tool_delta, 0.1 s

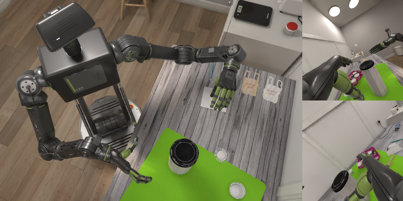R -41 925 196, 93 21 32, 33 -1 -95, 96, tips 15 -36 106, 21 130 107, 4 130 108, -13 130 105, -31 125 83. L 240 899 428, -37 74 -56, 17 65 74, 96, tips 15 12 123, 21 -106 124, 4 -106 125, -13 -107 122, -28 -104 102. Camera 1956, -2 90 43, 100 2 0

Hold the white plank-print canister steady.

R479513523500500500500t500500500i500500500m500500500r500500500l500500500 L480508523488499513500
